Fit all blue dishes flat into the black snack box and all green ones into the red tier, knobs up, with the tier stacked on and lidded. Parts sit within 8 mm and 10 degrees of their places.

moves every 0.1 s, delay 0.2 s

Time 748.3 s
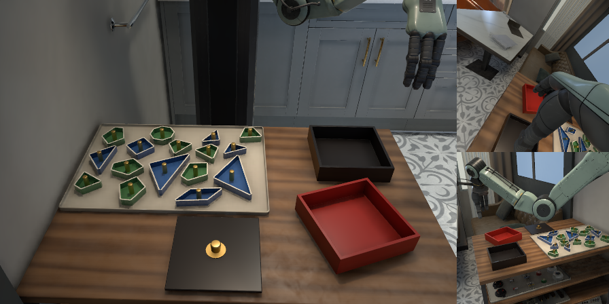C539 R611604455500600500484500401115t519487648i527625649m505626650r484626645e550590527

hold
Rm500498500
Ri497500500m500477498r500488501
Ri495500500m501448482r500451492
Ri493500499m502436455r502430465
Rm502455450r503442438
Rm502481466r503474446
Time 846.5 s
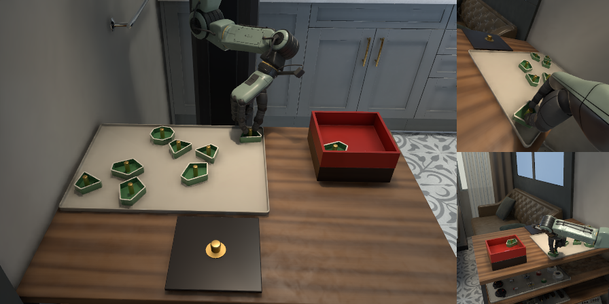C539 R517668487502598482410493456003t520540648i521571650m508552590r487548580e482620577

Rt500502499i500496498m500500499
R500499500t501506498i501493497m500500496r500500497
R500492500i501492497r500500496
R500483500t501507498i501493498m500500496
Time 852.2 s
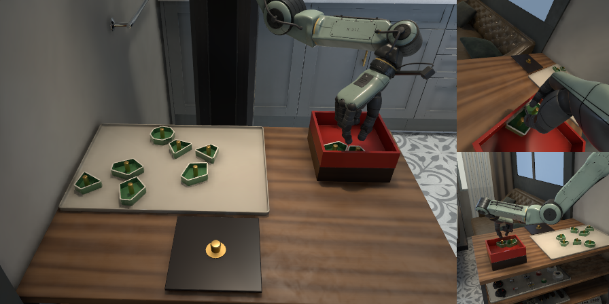C539 R578645446503598483408496461009t519535649i521577650m508551582r487549576e536600528

R448502500499489500500m500500503
R445504500499489501500m500500503r500500501
R444504500500489501500m500500503
R445505501500488501500
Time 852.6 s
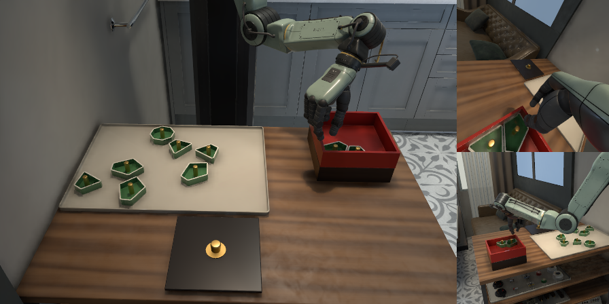C539 R557644446505598483416496447010t519535648i520578650m508551586r487549579e518612538

R445505501499488500500m499501502
R446505501499489500500
R446505500499489501500
R446505500499489501500
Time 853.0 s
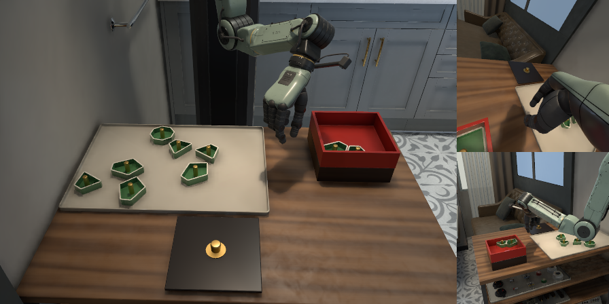C539 R532646446508598485427496432010t519535648i520578650m508552589r487549580e501619550

R445505501499489500500
R447504501499489500500
R449504500499489501500
R451505500499490501500
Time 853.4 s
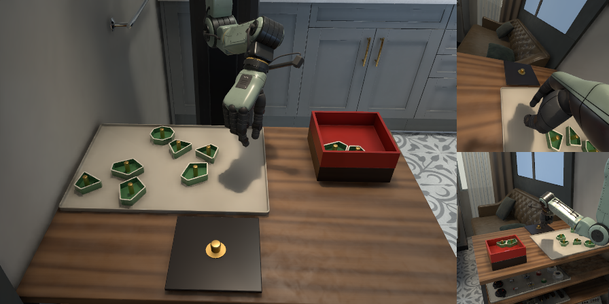C539 R511648446511598486438495421010t519535648i520578650m508552589r487549580e493620558

R452504500499490500500
R453504500499490500500
R453504501499491501500
R452505501500491501500
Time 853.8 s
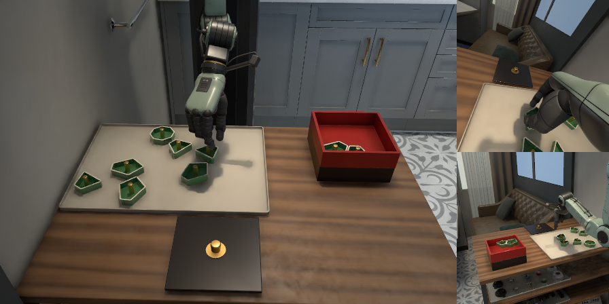C539 R486650446514598487455495411010t519535648i520578650m508552589r487549580e490621565

R451504500500490501500
R449504500500489501500
R447505500500489501500
R446505500500489500500
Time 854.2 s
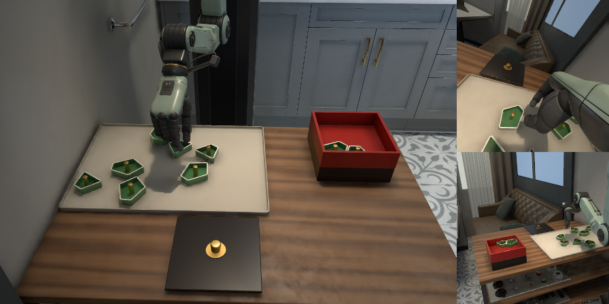C539 R465652447515598489469494405010t519535648i520578650m508552589r487549580e487621561

R448507500500489500500
R452510500500490501500
R461513500500492501500
R471515500500494501500
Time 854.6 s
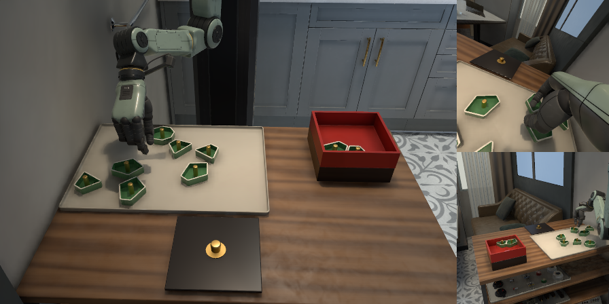C539 R442655447517598491486494401010t519535648i520578650m508552589r487549580e477619551

R483514500500496501500
R493512501
R498507500
R501503500
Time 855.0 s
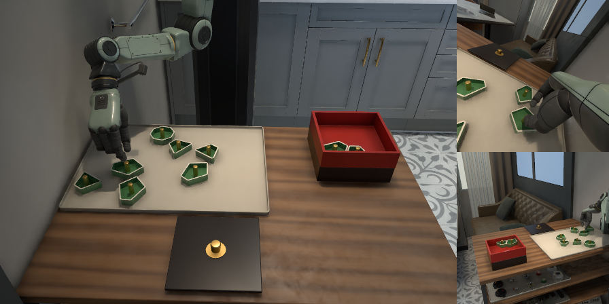C539 R431661447517598493495494400010t519535648i520578650m508552589r487549580e472617547

hold
hold
R500506500
R500512500
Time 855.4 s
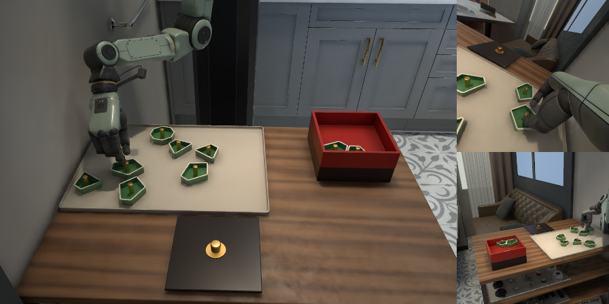C539 R431662447517598493494494400010t519535648i520578650m508552589r487549580e472617547

R500514500
R500512500t500501500i500499500
R500508501499500500500t500504500i501495500
R500504501
